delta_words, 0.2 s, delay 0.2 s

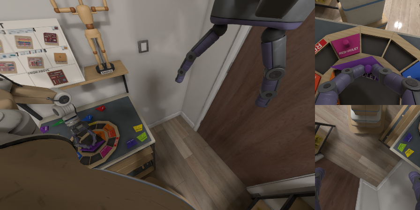R 113 120 164, 0 100 0, -88 0 48, 126, tips 0 -74 146, 0 74 147. L -375 584 248, 39 81 -43, -73 -1 -68, 7, tips 0 13 146, 0 -11 146. Base. Camera 650, 0 72 69, 100 0 0

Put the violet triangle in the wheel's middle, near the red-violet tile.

R right 0 tipaway 0 L down 10 ccw 2 close 7t500493497i500510496 B500500500
